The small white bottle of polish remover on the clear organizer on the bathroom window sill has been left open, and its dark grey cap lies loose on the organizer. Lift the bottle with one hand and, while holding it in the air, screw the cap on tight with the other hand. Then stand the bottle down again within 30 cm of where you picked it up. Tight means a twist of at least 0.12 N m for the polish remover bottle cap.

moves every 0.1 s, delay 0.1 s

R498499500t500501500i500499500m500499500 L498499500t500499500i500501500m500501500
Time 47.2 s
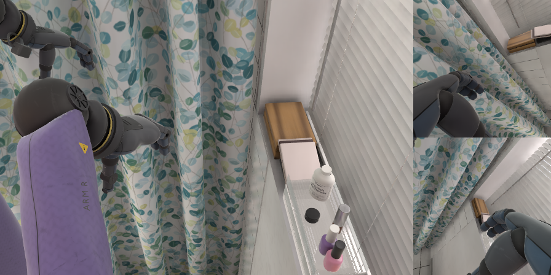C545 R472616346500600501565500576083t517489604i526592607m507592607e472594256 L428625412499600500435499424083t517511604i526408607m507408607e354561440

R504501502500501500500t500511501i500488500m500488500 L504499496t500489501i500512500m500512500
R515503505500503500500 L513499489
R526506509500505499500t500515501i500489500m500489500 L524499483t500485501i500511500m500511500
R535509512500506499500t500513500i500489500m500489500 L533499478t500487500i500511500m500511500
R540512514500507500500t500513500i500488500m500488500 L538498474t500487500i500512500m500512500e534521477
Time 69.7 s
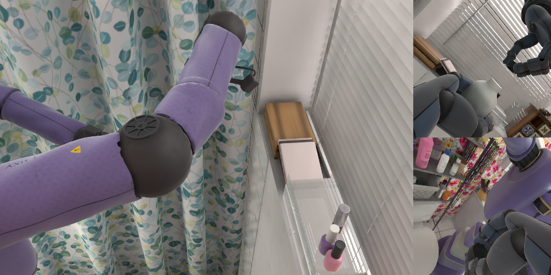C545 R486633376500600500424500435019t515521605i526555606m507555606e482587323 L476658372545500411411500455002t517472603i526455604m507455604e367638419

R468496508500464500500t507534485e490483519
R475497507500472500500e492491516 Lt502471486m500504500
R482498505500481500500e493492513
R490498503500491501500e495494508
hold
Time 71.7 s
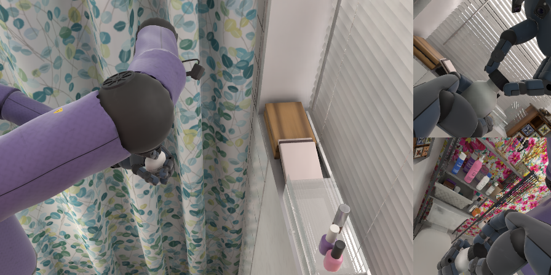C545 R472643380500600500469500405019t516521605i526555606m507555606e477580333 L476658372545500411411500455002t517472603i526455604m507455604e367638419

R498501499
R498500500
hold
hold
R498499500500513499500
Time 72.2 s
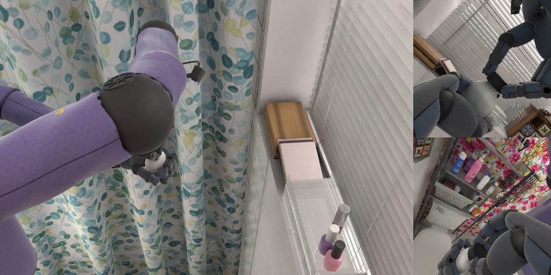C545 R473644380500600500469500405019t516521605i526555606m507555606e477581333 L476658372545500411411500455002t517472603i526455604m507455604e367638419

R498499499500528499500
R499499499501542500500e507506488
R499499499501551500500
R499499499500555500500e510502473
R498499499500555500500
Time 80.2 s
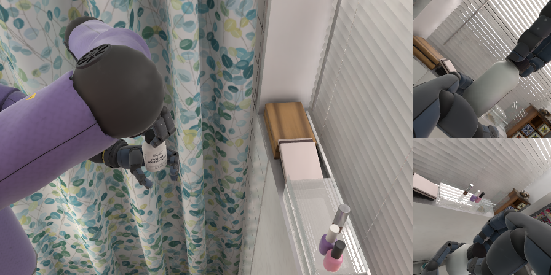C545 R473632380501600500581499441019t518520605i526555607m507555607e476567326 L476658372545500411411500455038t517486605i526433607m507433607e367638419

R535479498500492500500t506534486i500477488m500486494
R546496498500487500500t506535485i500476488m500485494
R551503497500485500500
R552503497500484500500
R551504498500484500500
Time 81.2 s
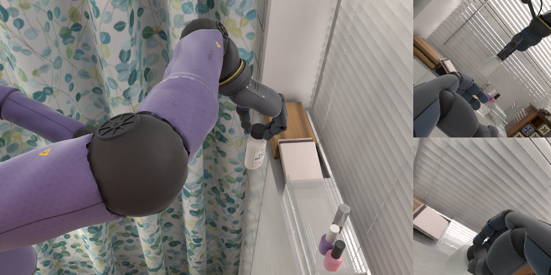C545 R525629378500600500599500486019t516520605i526554607m507554607e482573307 L476658372545500411411500455038t517486605i526433607m507433607e367638419

R551504499501484499500e502511506
R548508499500484500500
R539520500500487499500
R527533500501491499500
R514538500501495499500
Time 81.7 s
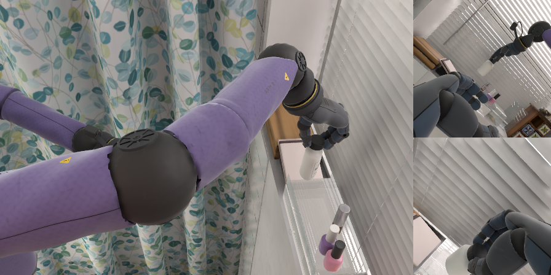C545 R551637377500600500599500512019t517520605i526554607m507554607e484581310 L476658372545500411411500455038t517486605i526433607m507433607e367638419

R503536501
R498527501
R497518501
R497508500
hold
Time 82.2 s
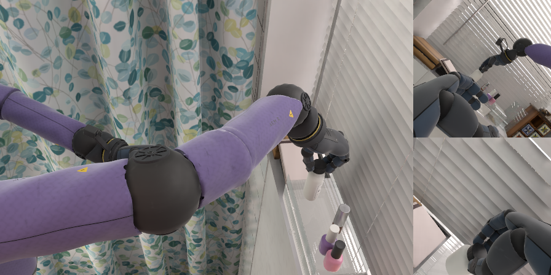C545 R554653377500600500599499515019t517520605i526554607m507554607e485591314 L476658372545500411411500455038t517486605i526433607m507433607e367638419

hold
hold
hold
R497499500
R497501500
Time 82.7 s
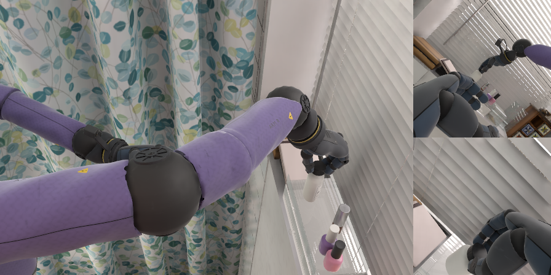C545 R554653377501600501599499515019t517520605i526554607m507554607e485591314 L476658372545500411411500455038t517486605i526433607m507433607e367638419

R497503500
R498503500
R498502500
R498501499
R497498499
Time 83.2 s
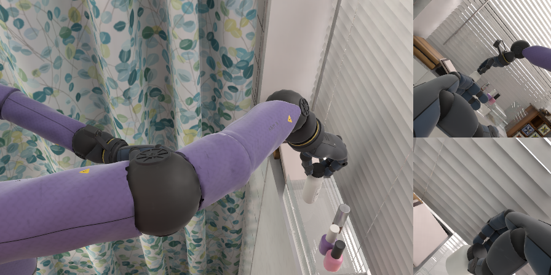C545 R554655378501600501599499515019t516520605i526554607m507554607e485592314 L476658372545500411411500455038t517486605i526433607m507433607e367638419

hold
hold
hold
hold
hold
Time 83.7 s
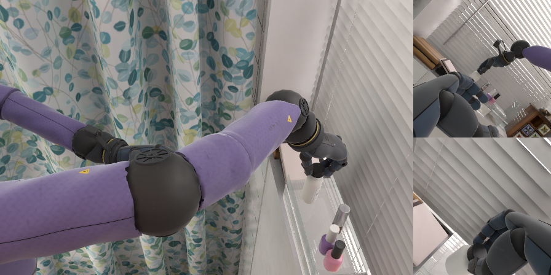C545 R554655377500600501599499515019t516520605i526554607m507554607e485592314 L476658372545500411411500455038t517486605i526433607m507433607e367638419

Rt504527491i500482491m500489495
Rt501510498i500494498m500496499
Rt500499500i500501500m500501500
Rt501497500i500503500m500503500
Rt501496500i500505500m500505500
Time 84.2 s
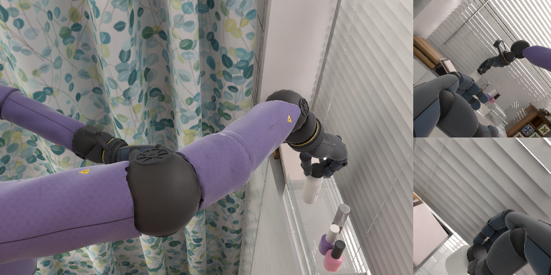C545 R554655377500600501599499515022t516518606i526556607m507556607e485592314 L476658372545500411411500455038t517486605i526433607m507433607e367638419

Rt501486499i500518499m500517499
Ri500517499
Rt500493500i500511499
Rt500499500m500503500
Rt500502500
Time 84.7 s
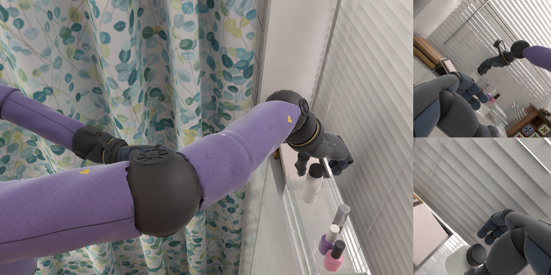C545 R554655377501600501599499515052t517505605i526573606m507573606e485592314 L476658372545500411411500455038t517486605i526433607m507433607e367638419

hold
Rt500501500
R498496499
R498491499
R497485500
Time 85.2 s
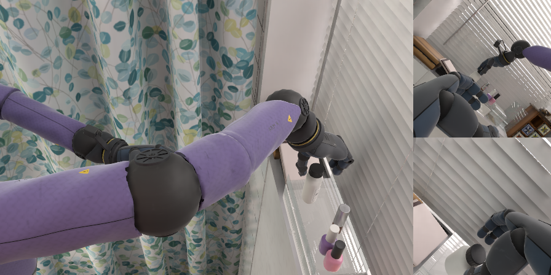C545 R554654377501600500599499515050t517507605i526573606m507573606e485592314 L476658372545500411411500455038t517486605i526433607m507433607e367638419

R496476500
R493469500
R481466499
R469468497
R462475496e499482479
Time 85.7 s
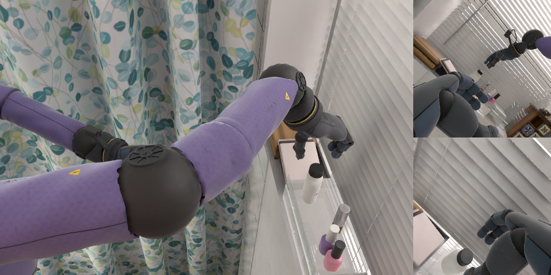C545 R549641377501600501599499515050t517507605i526573606m507573606e485586310 L476658372545500411411500455038t517486605i526433607m507433607e367638419

R461483497
R467489498
R475492498500500501500
R486495499
R494497500
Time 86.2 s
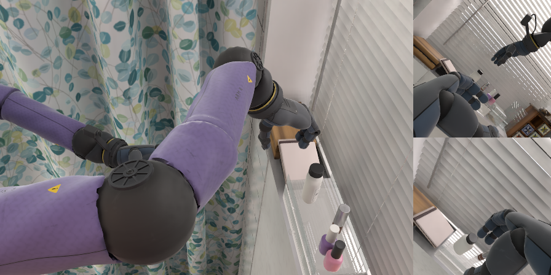C545 R533634376501600501599499515050t517507605i526573606m507573606e484580299 L476658372545500411411500455038t517486605i526433607m507433607e367638419

hold
hold
hold
hold
hold
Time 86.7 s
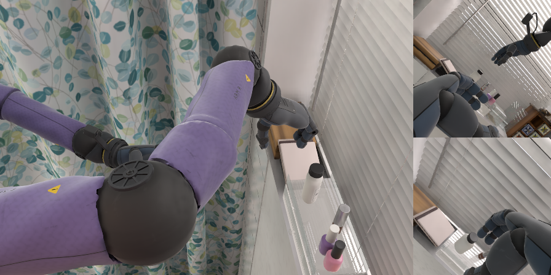C545 R532634376500600501599500515050t517507605i526573606m507573606e484580299 L476658372545500411411500455038t517486605i526433607m507433607e367638419

hold
hold
hold
hold
hold
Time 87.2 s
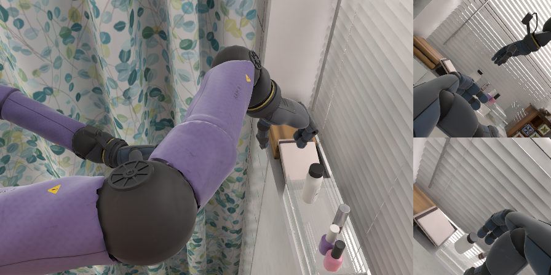C545 R532634376500600501599500515050t517507605i526573606m507573606e484580299 L476658372545500411411500455038t517486605i526433607m507433607e367638419

hold
hold
hold
hold
hold
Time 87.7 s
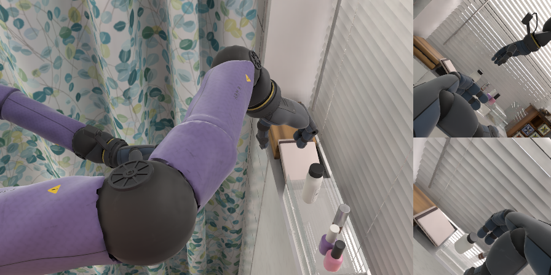C545 R532634376500600501599500515050t517507605i526573606m507573606e484580299 L476658372545500411411500455038t517486605i526433607m507433607e367638419

done
